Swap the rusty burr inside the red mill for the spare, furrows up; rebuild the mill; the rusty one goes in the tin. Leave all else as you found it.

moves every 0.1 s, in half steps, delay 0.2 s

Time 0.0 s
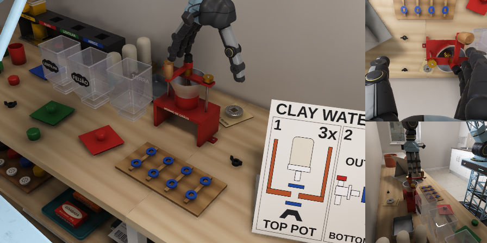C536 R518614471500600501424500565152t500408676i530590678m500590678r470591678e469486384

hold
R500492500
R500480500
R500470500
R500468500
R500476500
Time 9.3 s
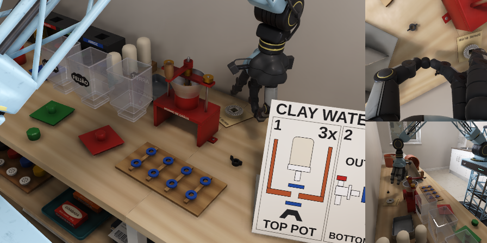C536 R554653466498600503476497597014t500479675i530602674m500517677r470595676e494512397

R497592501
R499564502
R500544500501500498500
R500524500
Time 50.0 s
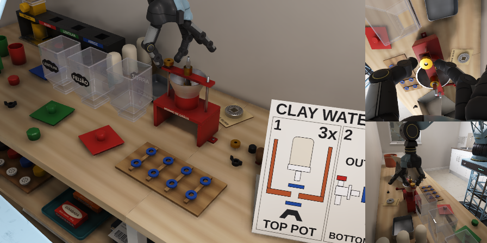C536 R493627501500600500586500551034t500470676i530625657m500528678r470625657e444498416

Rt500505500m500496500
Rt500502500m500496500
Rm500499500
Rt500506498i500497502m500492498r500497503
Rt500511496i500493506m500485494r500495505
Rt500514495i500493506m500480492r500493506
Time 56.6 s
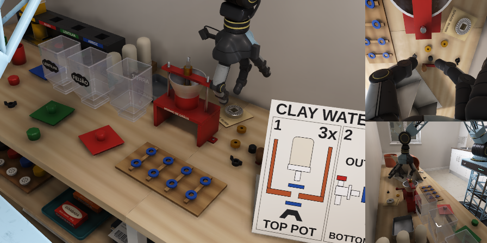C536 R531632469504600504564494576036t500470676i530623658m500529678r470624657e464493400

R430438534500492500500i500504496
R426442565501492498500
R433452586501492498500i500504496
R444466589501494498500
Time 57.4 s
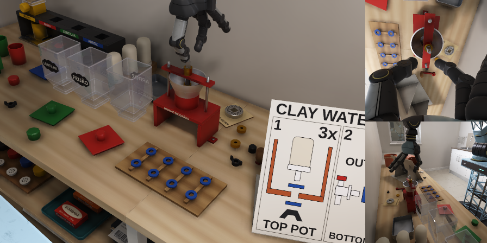C536 R507613489505600507557492582036t500470676i530622659m500529678r470624657e450487400

hold
hold
R501522503t500502500i500503497m500497500
R501542507500498500500t500505500m500494500
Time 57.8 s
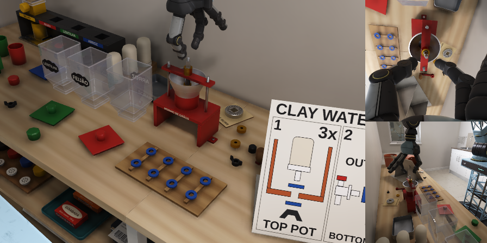C536 R507613490505600507557492582036t500470676i530622659m500529678r470624657e450488400

R501554507e505520528
R500546504t500505500i500503497m500494500
R498526499t500505500m500494500
R500510500t500505500m500494500
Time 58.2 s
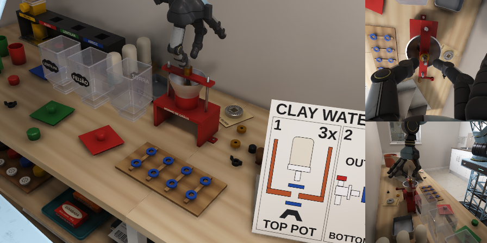C536 R507622492504600507556492582026t500474676i530621660m500523678r470624657e451491405

Rt500505500m500494500
Rt500505500m500494500
Rt500505500m500494500
Rt500505500m500494499
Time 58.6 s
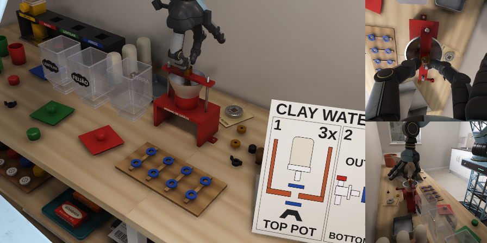C536 R507624492504600507556492582014t500479676i530621661m500516679r470624657e451492405

Rt500505500m500494499
Rt500505500m500497500
Rt500509496i500502498m500485493r500497502
Rt500518491i500499501m500470484r500493506
Rt500526485i500495504m500459473r500493506
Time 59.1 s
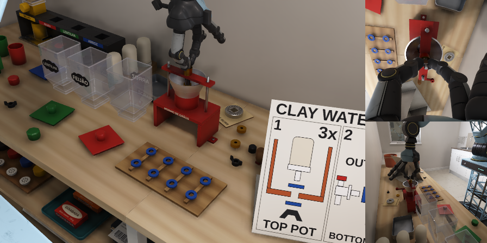C536 R507624492505600507556492582005t500484676i530620661m500512679r470624657e451492405

Ri500493505m500460475r500492506
Rt500526487i500492506m500460475r500492506
Rt500525487i500492506r500492506
Ri500492505r500492505
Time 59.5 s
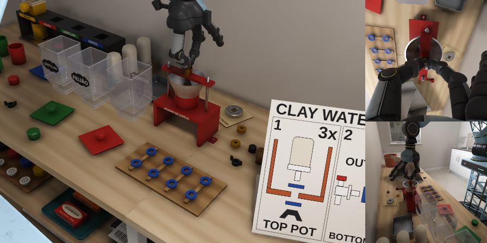C536 R507624492505600507556492582002t500485675i530614666m500511678r470616664e451492405

R500494500i500495503r500492505
R500490500i500498501r500492505
R500482500i500496502r500492505
R501474498i500495503r500492504
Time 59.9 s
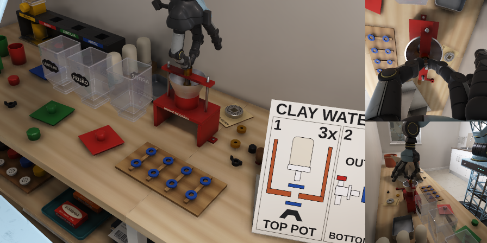C536 R507623492504600507556492582002t500485675i530606671m500511678r470605671e451491405

R501468498
R502462501i500496502r500496502
R502456501r500496501
R503446499
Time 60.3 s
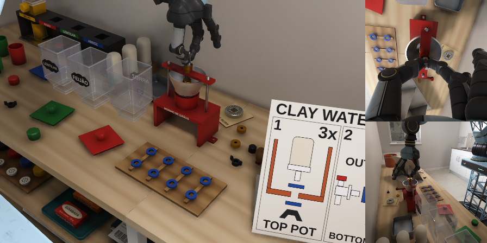C536 R507618492504600507556492582002t500485675i530601674m500511678r470597675e450490403

R507442499500504500500i500498501r500498501
R514440502500508500500
R529442504500512500500
R543442506500514500500
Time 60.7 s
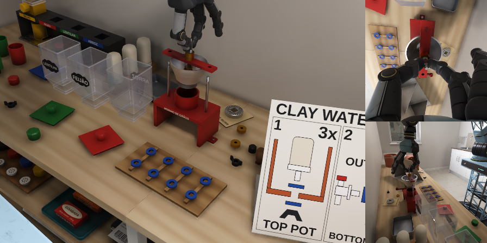C536 R508609492505600507558492581002t500485675i530599675m500511678r470595676e449488401

R558446502500518500500
R568458500500522500500
R575476490500524500500
R575490479500526500500
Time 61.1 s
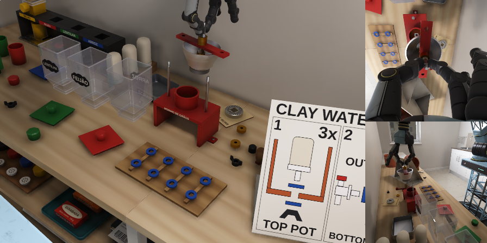C536 R518599493505600506567492574002t500485675i530598675m500511678r470595676e451488400

R568506465500526500500
R560522455498526499500
R549540445500526500500
R538552445501526498500
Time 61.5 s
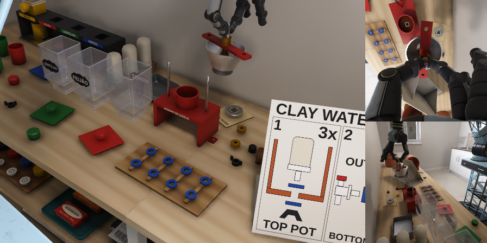C536 R534600486506600505581492559002t500485675i530598675m500511678r470595676e457491402

R528562447501526498500
R520570461500526500500
R512578473498526499500
R506580481498524499500
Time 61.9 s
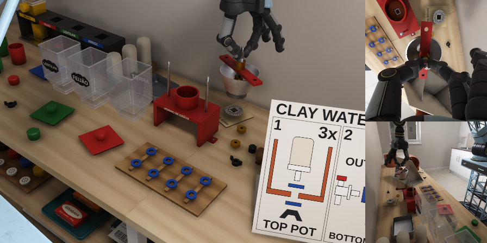C536 R541614477507600504590492543002t500485675i530598675m500511678r470595676e461493403

R500574491501518498500
R500564496501514498500
R501550498500510500500
R501536498500506500500
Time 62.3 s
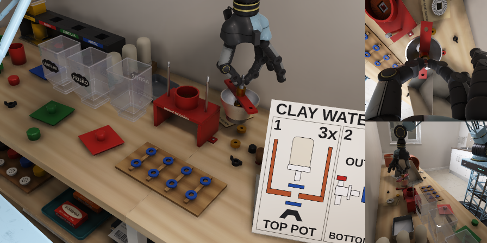C536 R542629474508600503595492530002t500485675i530598675m500511678r470595676e462497407

R501518498
R498506499
R498498499
R498496499
